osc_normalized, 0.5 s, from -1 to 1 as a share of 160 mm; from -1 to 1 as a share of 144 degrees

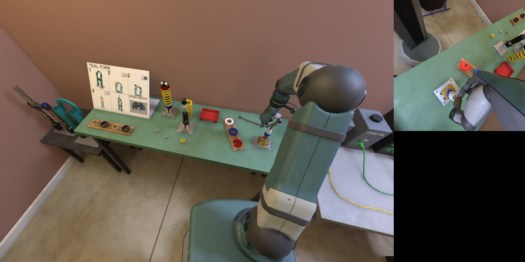R 536 -191 171, 0 -60 -80, 0 80 -60, 3, tips 19 33 106, 18 59 107, 6 45 63. Base. Camera 13 178 798, 60 3 -80, 4 -100 0

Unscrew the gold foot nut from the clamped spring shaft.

[0.013, 0.022, 0.001, -0.001, 0.001, 0.351, 1.00, 0.000, 0.000, 0.000, 0.000, 0.000, 0.000, 0.000, 0.000, 0.000, 0.000, 0.000, 0.000]
